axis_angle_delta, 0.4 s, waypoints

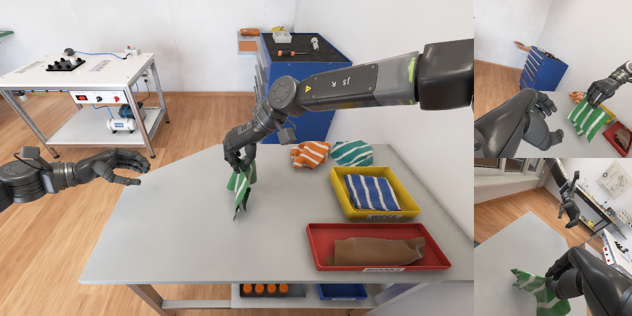R 493 -4 176, 0 0 -100, 2 100 0, 0, tips 15 37 124, 22 51 126, 4 49 127, -13 47 121, -27 49 110. L 469 250 180, -12 -90 -42, -98 17 -10, 36, tips 15 -22 124, 21 -73 125, 4 -73 125, -12 -73 122, -27 -75 109. Base. Head 0 40. Camera 103 2 574, 73 0 -68, 0 -100 0

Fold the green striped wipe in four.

right position: 0.5 -1.5 -2.0; rotation: 0.90 0.09 0.42 1.2; thumb: 0.2 2.3 -0.9; index: -0.2 -1.2 -0.6; middle: 0.1 -0.8 -0.4; ring: 0.0 0.0 0.0; little: 0.0 0.0 0.0
left position: 0.0 0.0 0.0; gripper: 3.6; thumb: 0.0 0.0 0.0; index: 0.0 0.0 0.0; middle: 0.0 0.0 0.0; little: 0.0 0.0 0.0
base: 0.0 0.0 0.0
